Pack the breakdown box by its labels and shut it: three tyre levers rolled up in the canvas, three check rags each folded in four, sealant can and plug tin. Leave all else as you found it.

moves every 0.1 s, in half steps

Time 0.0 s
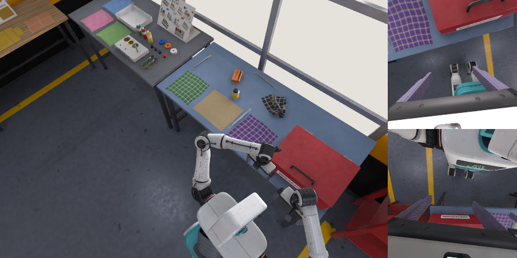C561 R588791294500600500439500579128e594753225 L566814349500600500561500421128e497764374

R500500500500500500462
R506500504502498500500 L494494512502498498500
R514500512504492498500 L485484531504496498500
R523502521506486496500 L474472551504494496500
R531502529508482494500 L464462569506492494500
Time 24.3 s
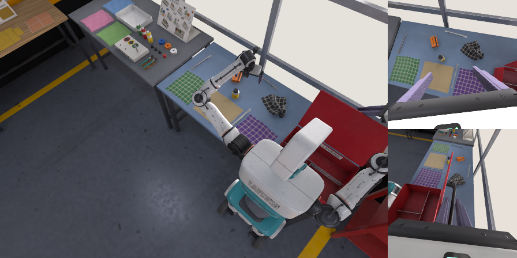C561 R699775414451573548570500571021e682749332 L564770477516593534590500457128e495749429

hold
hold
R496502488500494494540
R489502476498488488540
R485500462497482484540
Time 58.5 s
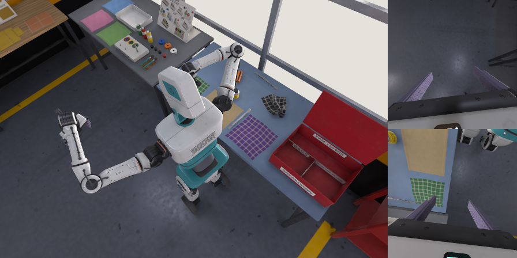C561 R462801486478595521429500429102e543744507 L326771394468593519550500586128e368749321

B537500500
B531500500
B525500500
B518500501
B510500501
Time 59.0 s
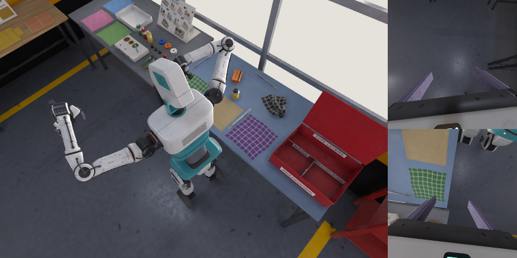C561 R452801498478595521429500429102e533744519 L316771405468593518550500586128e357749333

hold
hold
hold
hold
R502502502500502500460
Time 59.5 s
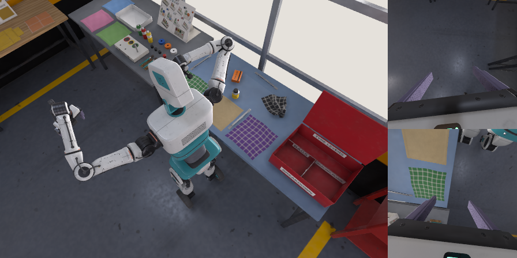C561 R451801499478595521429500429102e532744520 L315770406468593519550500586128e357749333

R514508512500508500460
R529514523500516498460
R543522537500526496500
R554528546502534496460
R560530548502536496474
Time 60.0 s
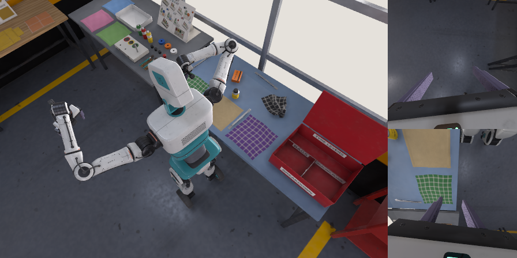C561 R460805506484595525417501444062e540750519 L315770406468593519550500586128e357749334

R562530550502536496500
R560530550502536496500e544530487
R560530548502536496500
R560528548502536496500
R560528548502536494500
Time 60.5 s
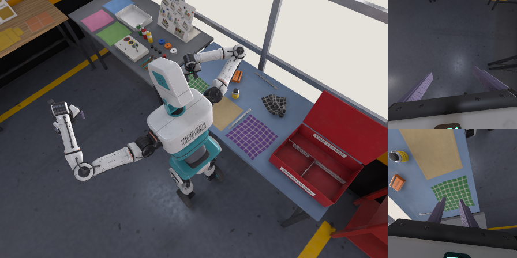C561 R477814520497596529403504475042e552760515 L315770406468593519550500586128e357749334

R560530548502536494500
R560528546504536496500
R560528546502536496500
R560528546502536496500
R560530546502536496500
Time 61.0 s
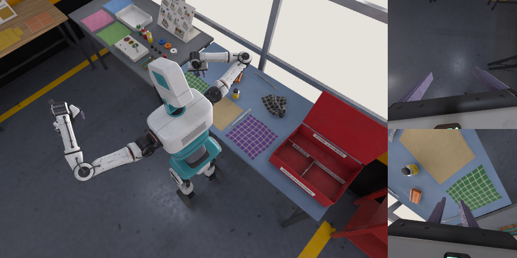C561 R494822533511595529401508510042e561768510 L315770406468593519550500586128e357749334

R560530546502536496500
R560528546502536496500
R559528544504536496500
R561524536504536498500
R563518528504536502500
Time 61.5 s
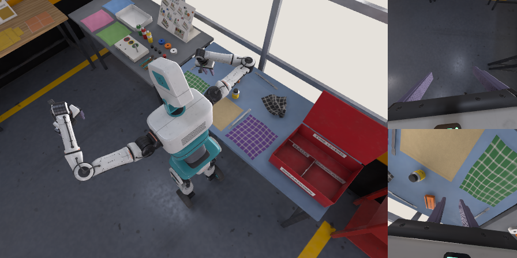C561 R511830544523594524410511543042e566774505 L315770406468593519550500586128e357749334

R563512518506534506500
R562508510506534508500e533532457
R564506508506534508500e531536457
R564508508508534508500
R566508506508534508500
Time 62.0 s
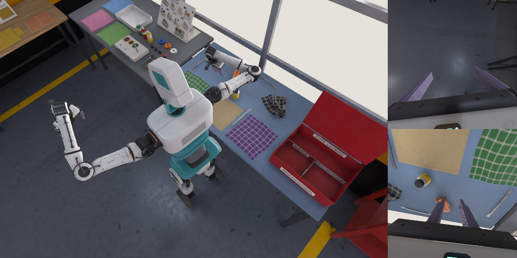C561 R528832548524595522429501570042e575782494 L315770406468593519550500586128e357749334

R560506506506532508500
R536504503502520504500
R512502502
hold
hold
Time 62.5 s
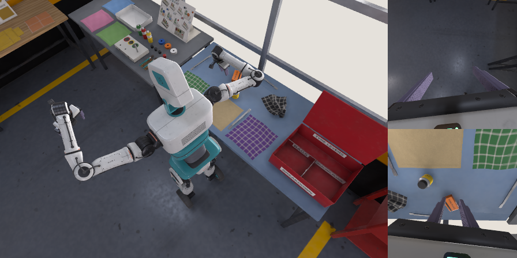C561 R537833549523595520441497581042e578785488 L315770406468593519550500586128e357749334

R528502503504514504500e509496482
R556506506506530508500e519498463
R566506506506534508500e521500457
R564506506506534508500e517502461
R564506508506534508500
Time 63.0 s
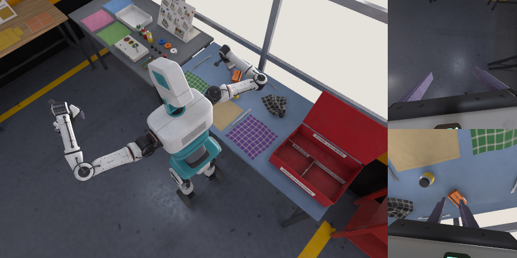C561 R548834550523595520459491591042e582785480 L316770406468593519550500586128e357749333

R564506508506534508500
R564506508508536510500
R564508506508534508500
R564508506506534508500e503514480
R564506508506534508500e501520482
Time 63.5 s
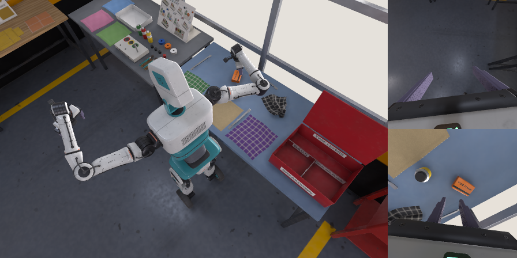C561 R568837552520596518496482598042e584788472 L315770406468593519550500586128e357749334

R564506508506534508500
R564508508506534508500
R566512506506534508500
R566518506504534508500
R568524504500536510500e496510508
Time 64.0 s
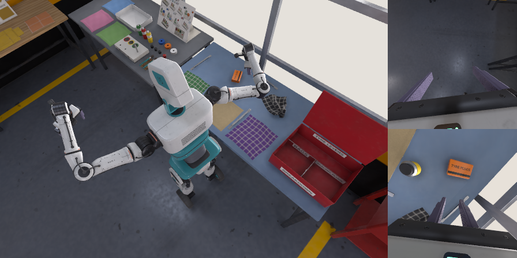C561 R586840553518597516529479593042e584790470 L315770406468593519550500586128e357749334

R568528504498534510500
R568530504498534510500
R568532504496534508500
R568532506496534508500
R568530506498534510500e489498534
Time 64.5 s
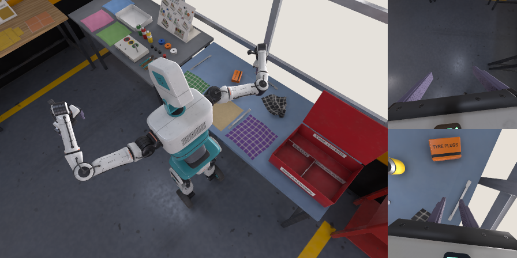C561 R605848554512599508560487579042e583790476 L315770406468593519550500586128e357749334

R562526504498530508500
R554524504498526506500
R544520505498522504500
R532514503500518504500
R518506503
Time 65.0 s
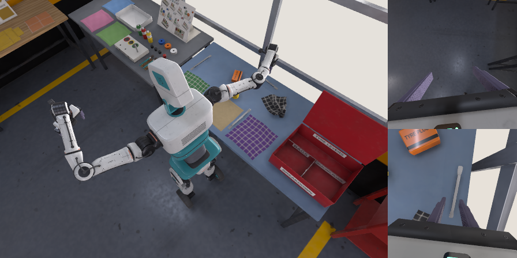C561 R619854555505600504578493562042e579787486 L315770406468593519550500586128e357749334

hold
hold
hold
R502502500
R500512500e498512502 L500510500e500510500
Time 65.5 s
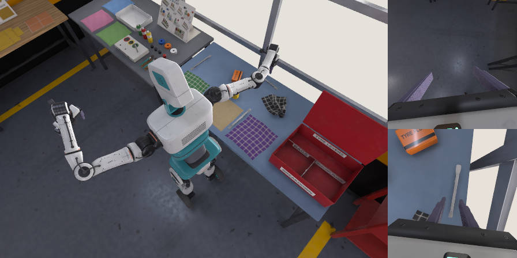C561 R620855555506600504579493561042e579787487 L315770406468593519550500586128e357749334

R500526500e498528502 L500526500e500526500
R500540500e498538502 L500540500e500540500
R500546500e500540502 L500546500e500544498
R498542502e500538502 L500544500e500542498
R500532500e500536500 L500532500e500534502
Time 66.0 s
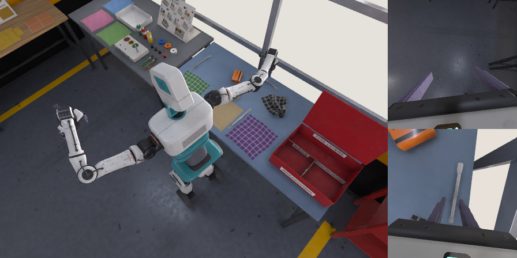C561 R620865555506600504579493561042e578796487 L315781406468593518550500587128e357759333

R500516500e500526500 L500516500e502520504
hold
hold
hold
hold
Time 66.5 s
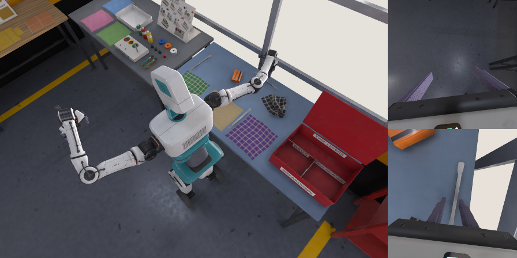C561 R620867555506600504579493561042e579800487 L315783406468593519550500586128e357761334

R500514506498500502492
R504524512496500504500
R502528514496500506500
R508520512
R514512508502500498500e475502539
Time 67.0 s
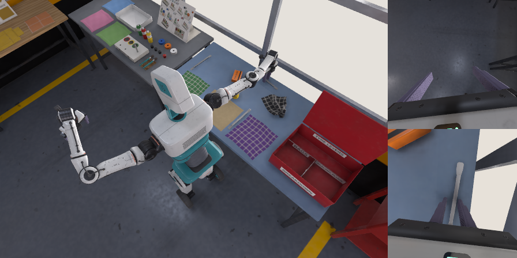C561 R620873558502600502579497561034e572797498 L315783406468593519550500586128e357762334

R512512504e481512523
R500520500e483514523
R496514500498500500500e486508514
hold
hold
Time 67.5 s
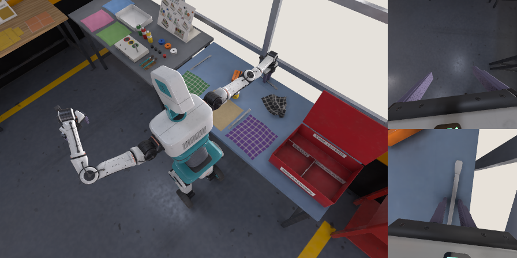C561 R621875558503600502579496561034e568799503 L315783406468593519550500587128e357762334

hold
R500504500500500500466
hold
hold
hold
hold
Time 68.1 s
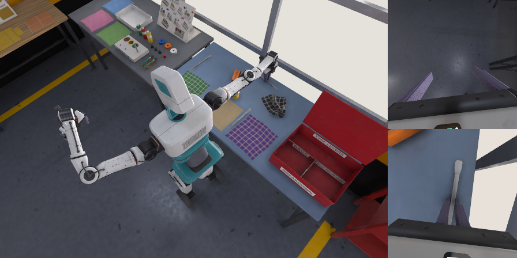C561 R621875558503600502579497561014e568799502 L315783406468593519550500586128e357762334

hold
hold
hold
R498496502e512504486
R498486500e521508471
R498478498e523500469
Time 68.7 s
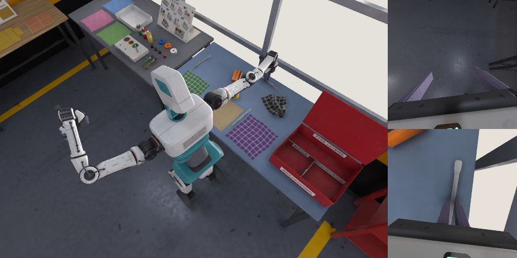C561 R621874558503600502579497561014e570800499 L316783406468593519550500586128e357762334

R494476496
R494476496
R484470491500498502500
R473456481
R467444473500496500500
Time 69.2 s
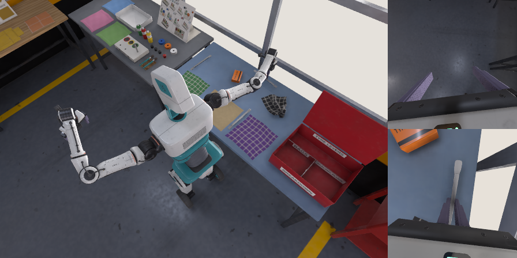C561 R617864554503600502578496562014e577802489 L316783406468593519550500587128e357762334

R453442464498492502500
R438444454498490504500
R428450446496490504500e524504433
R424456442496490504500e526482431
R418468441496492504500e524474431
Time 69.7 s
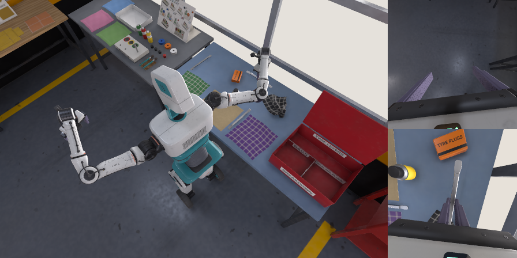C561 R599850541503600501572497569014e584803471 L315783406467593518550500587128e357761334

R414482439e520472429
R414494439e516466431
R412498439e512458436
R412500437e508450442
R412500437e504460446
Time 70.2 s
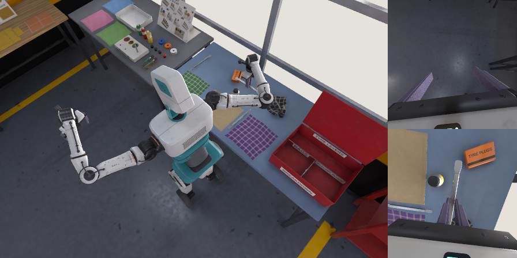C561 R579848526503600501572498570014e588793452 L315783406467593518550500587128e357761333

R412500439e500486454
R412500439e497504466
R418500443
R426500448
R439500458498500504500
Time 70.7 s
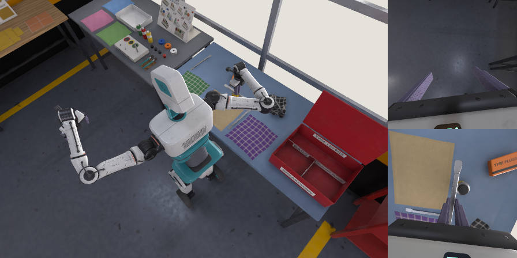C561 R555848508502600501572498570014e587791442 L315783406468593519550500587128e357761333

R451500468e500508492
R469500481
hold
hold
R498500500
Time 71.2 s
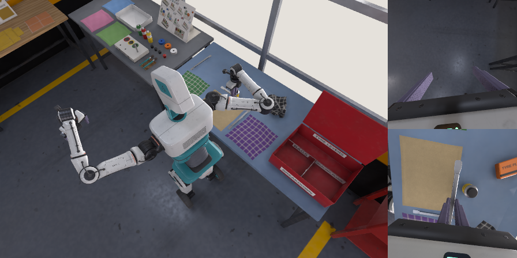C561 R550848505501600500572499570014e587791441 L315783406468593519550500586128e357762334

hold
hold
R498500502 B500500499
L500500502
L500500504 B500500498
R498498502500498500500 L500500504 B500500496
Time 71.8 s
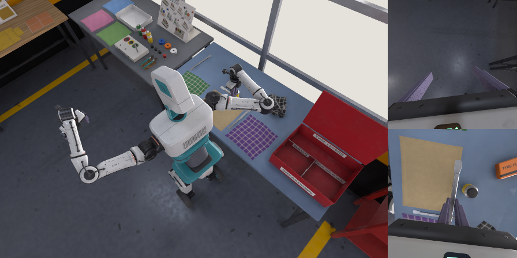C561 R550848505501600500572500569014e588791441 L315783407468593519550500586128e357761334

R496498502 L500500504500502500500 B500500495
R496498502 L500500504 B500500495
R494498504 B500500495
R492498506500498500500 L500500502 B500500494
R490500506500496500500 L500500504 B500500493
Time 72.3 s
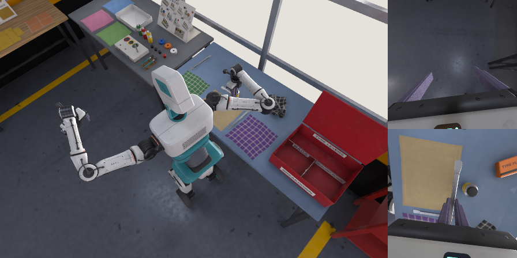C561 R550848504501600500572500569014e589791441 L316783411468593520553500585128e355761337

R490500506 L500500506 B500500493
R490498506500498502500 B500500492
R490498508500496502500 L500500502 B500500491
R488498510500496500500 L500500504500502500500 B500500490
R486500510500496500500 L500500506 B500500489
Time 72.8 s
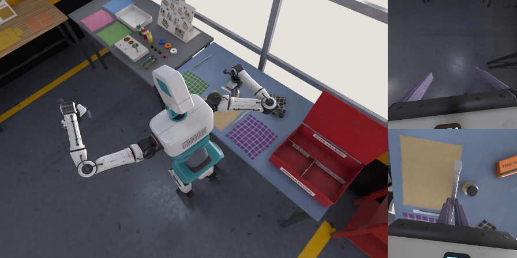C561 R551848504500600500573500569014e590790441 L316783417469593521556500583128e353760342

R486500510500496500500 B500500489
R486498510500496500500 L500500502 B500500488
R482498511500496500500e503504522 L500500502 B500500487
R482500513500496500500e501506526 L500500504 B500500487
R482500515500494500500 B500500486
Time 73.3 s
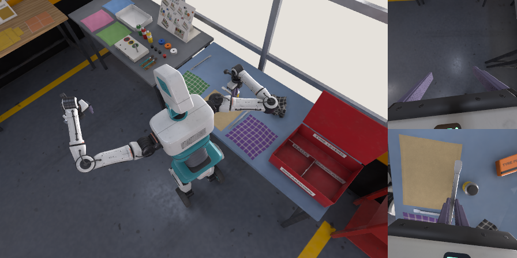C561 R551848503500600500573500568014e593791442 L317783425470593522560500580128e350759348

R480498515500494500500 L500502502500502500500 B500500485
R478498515502494500500 L500502504 B500500485
R479498517502494500500 B500500485
R479498517500494500500 L500498502 B500500484
R479498517500494500500 L500498504 B500500483
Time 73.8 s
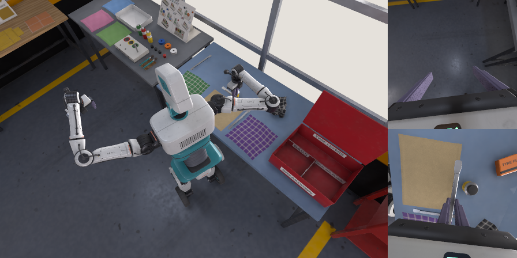C561 R552848503500600500573500568014e595789443 L319783434471593524565501576128e347759355

R477498519500494500500 L500500504 B500500482
R477500519500494500500 B500500482
R475500519500492500500 L500500502 B500500482
R473498519500492500500e499504538 L502500502 B500500481
R473498521500492502500 L502500504500502500500 B500500480
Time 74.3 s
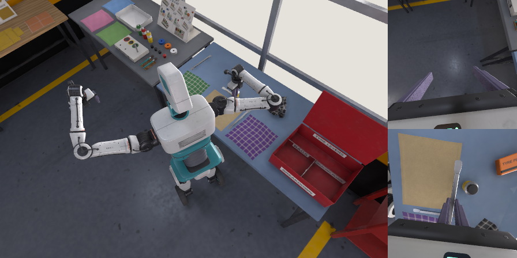C561 R552848503501600500573500568014e598789445 L322783447473593526571501571128e344758365

R473498521500492502500 B500500480
R473498521500492500500 L500500502 B500500480
R471498523502492500500 B500500479
R471500523502492500500 L500500502 B500500478
R471500523500492500500 B500500478
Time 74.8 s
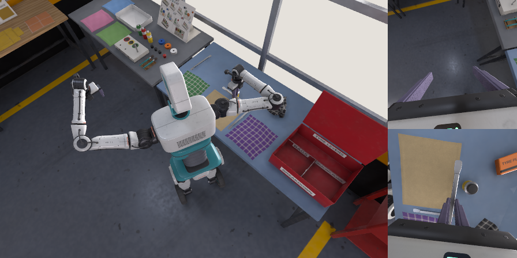C561 R552848503500600500574500568014e601788446 L326783460476593528577501564128e342758376

R469498523500492500500 L500500502 B500500478
R467498523500490500500 B500500478
R469498525500490500500 B500500477
R469498525500492500500 L502500500 B500500477
R467500525500492500500 L502500502 B500500477
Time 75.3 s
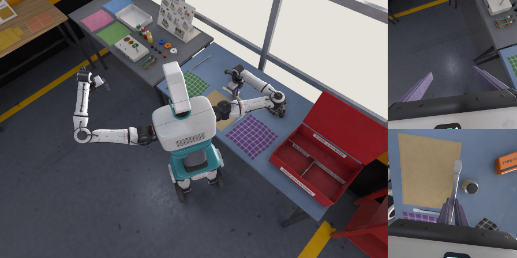C561 R553848503500600500574500568014e603787448 L332783473478593530582501557128e340758387

R467500525502490500500 B500500477
R467498525502490502500 L500500502 B500500476
R465498525500490502500 L500500502500502500500 B500500475
R465498525500490500500 B500500475
R465498527500490500500 B500500476
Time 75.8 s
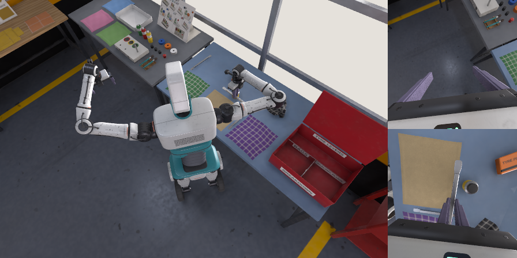C561 R553848503500600500574500568014e604786448 L339783486481593532587501549128e339757400

R465498527500490500500 B500500476
R465500527500490500500 B500500475
R465500527502490500500 L502500500 B500500475
R465498527502490500500 B500500475
R463498527500490500500 B500500475
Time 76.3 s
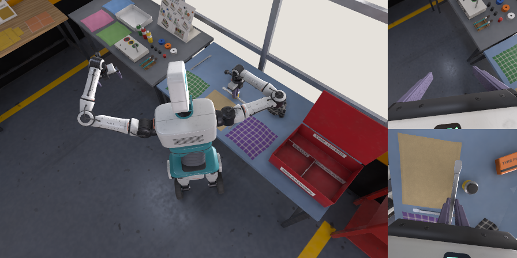C561 R552848503500600500573500568014e604786449 L347783497484593534591501541128e339757413

R463498527500490502500 B500500475
R463498527500490502500 B500500475
R465498527502490500500 B500500475
R463500527502490500500e479492543 Le500502500 B500500475
R463500527500490500500 B500500475
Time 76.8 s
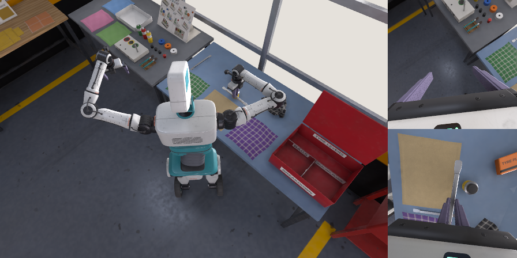C561 R552848503500600500574500568014e603785448 L357783510488593535595501531128e341757426

R465498527500490500500 B500500475
R465498527500490500500 B500500476
R465498527500490500500 B500500476
R463498527500490500500 B500500475
R465498525502490500500 B500500475
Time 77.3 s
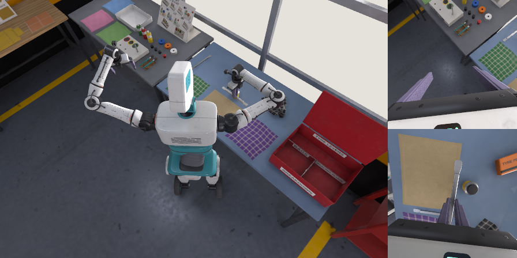C561 R552848503500600500573500568014e602785448 L368783520491593536598501522128e344757438

R465498525502490500500 B500500476
R465498527500490502500 L498500498 B500500477
R465500527500490500500 B500500477
R465500525500490500500 B500500476
R465498525500490500500 B500500477
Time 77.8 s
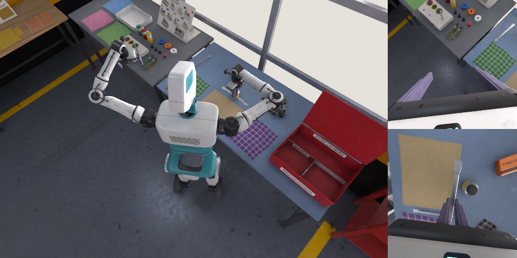C561 R552848503500600500573500568014e600785446 L379783529495593537599501513128e347758450

R467498525502490500500 B500500477
R465498525502490500500 L498500498 B500500478
R467498525500492502500 B500500478
R467498523500492500500 B500500478
R469500523500490500500e475492533 L498500500 B500500478
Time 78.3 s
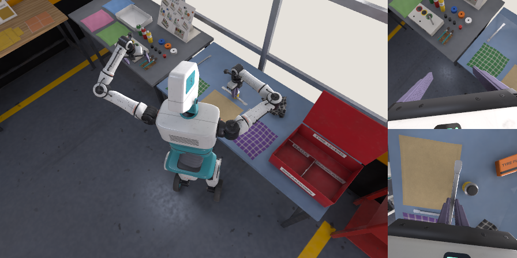C561 R551848504500600500573500568014e597785445 L390783537498593537600501504128e352758460

R469500523502490500500 L498500498500498498500 B500500479
R469498523502492500500 L498500498 B500500480
R469498523500492500500 L496500498 B500500480
R469498523500492500500 B500500481
R471498521500492500500 B500500481
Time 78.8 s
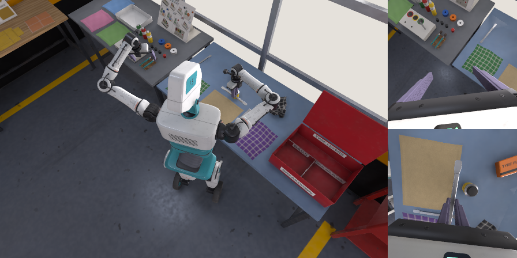C561 R551848504500600500573500569014e594784443 L400783543501593537600500497128e356758469

R471500521500492500500 L498498498 B500500482
R473500521502492500500 B500500482
R473498519502492500500 L498500500 B500500483
R475498519500492500500 B500500483
R475498519500494500500 L498500498 B500500483
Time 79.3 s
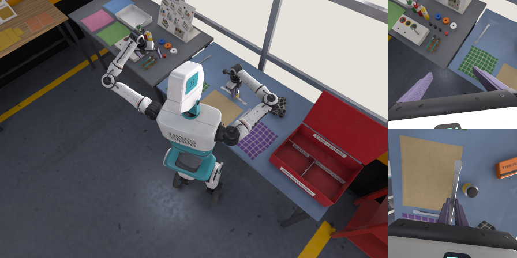C561 R550848505501600500572499569014e591784442 L409783547504593537600500490128e360759477

R475498519500494500500 L498500498500498500500 B500500484
R477498517500492500500 L496500498 B500500485
R477498517500492500500 L496500498 B500500486
R477500517502494500500 L496500498 B500500486
R478500515502494500500 B500500487
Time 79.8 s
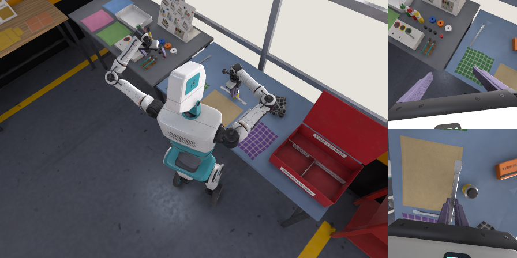C561 R549848505501600500571499570014e588784441 L417783550505593537599500485128e365759483

R480498515500494502500 L498500498 B500500488
R480498515500496502500 L496500498 B500500488
R480498513500496500500 B500500489
R482498513500496498500 L498500498500498500500 B500500490
R484498513500496500500 L496500498 B500500490
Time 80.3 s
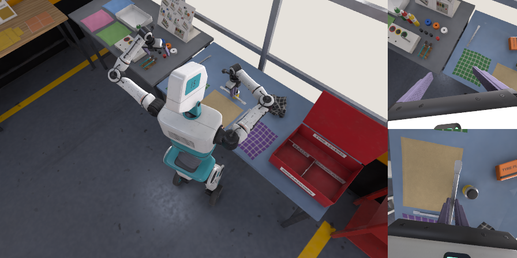C561 R549848505500600500571500570014e585784440 L422783552507593536598500482128e368760488

R484500511500496500500 B500500490
R486500510500496500500 L498500500 B500500492
R486498510500496500500 L496500498 B500500493
R486498508502496500500 L494500498 B500500493
R488498508502496500500 B500500494
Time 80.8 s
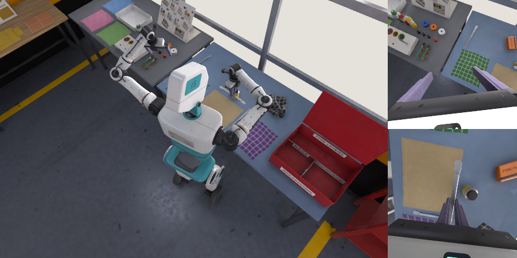C561 R548848506500600500571500571014e583784440 L426783553508593536598500479128e370760491

R492498506 L498500498 B500500495
R492498506500498500500 L496500498500498500500 B500500495
R490498506 B500500496
R492500504500498500500 L496500500 B500500497
R494500504500498500500 L496500498 B500500498
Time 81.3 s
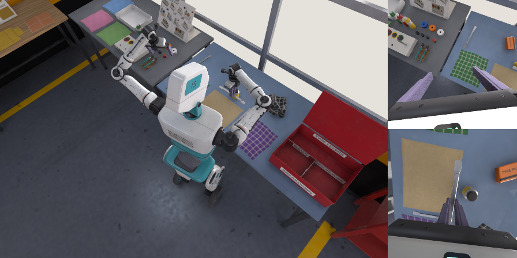C561 R547848507500600500571500571014e582784440 L428783554508593536598500478128e371761492

R496500504500498500500 L496500498
R496498502 L496500498 B500500499
L496500498500498500500
R498498500
R496498502 L496500500
